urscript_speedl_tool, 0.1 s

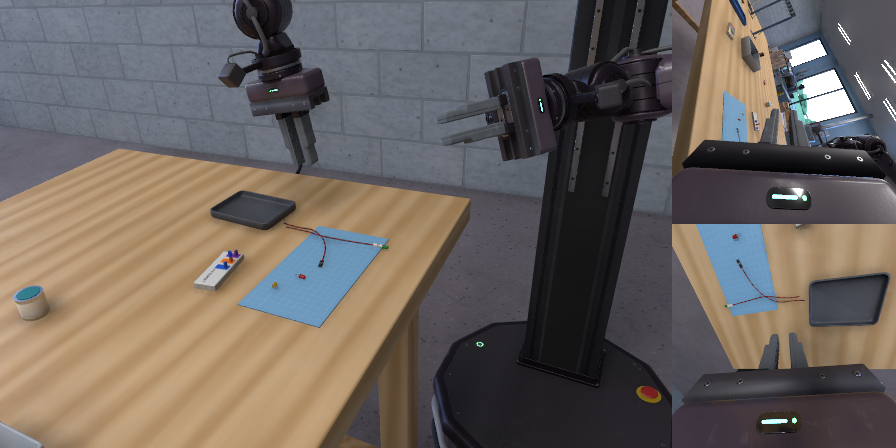R -67 288 747, 18 98 -9, -83 20 53, 14. L 120 204 590, -92 3 -39, -18 -91 36, 14. Camera 390, -3 48 88, 100 7 0

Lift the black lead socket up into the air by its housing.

speedl(in_tool([0.075, -0.122, 0.134, 0.12, -0.08, -0.20]), a=5) # right
rq_move(222) # right
speedl(in_tool([0.001, 0.000, 0.000, 0.00, 0.00, 0.00]), a=5) # left
rq_move(222) # left
